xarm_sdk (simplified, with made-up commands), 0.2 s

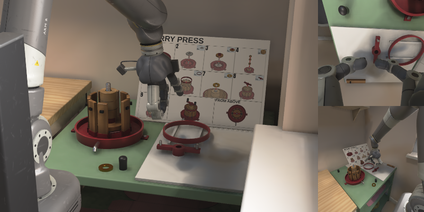R 499 -198 140, 5 -14 -99, 100 2 5, 16, tips 0 -21 158, 30 125 157, 0 19 160, -30 125 157. Base. Camera -818 -510 683, 91 22 -36, 24 -97 1
arm.set_servo_cartesian([499.1, -197.7, 140.5, 177.0, 7.9, 90.9])
arm.set_gripper_position(90)
arm.move_thumb(0.0, -20.7, 157.6)
arm.move_index(30.3, 124.7, 156.5)
arm.move_middle(0.0, 18.6, 160.0)
arm.move_ring(-30.3, 125.0, 156.6)
base.move(0.0, 0.0, 0.0)

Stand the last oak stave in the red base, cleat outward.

arm.set_servo_cartesian([482.0, -246.3, 126.4, 176.9, 8.0, 90.7])
arm.set_gripper_position(91)
arm.move_thumb(0.0, -20.9, 157.4)
arm.move_index(30.3, 124.8, 156.4)
arm.move_middle(0.0, 18.6, 159.8)
arm.move_ring(-30.3, 125.1, 156.5)
base.move(0.1, 0.0, 0.0)
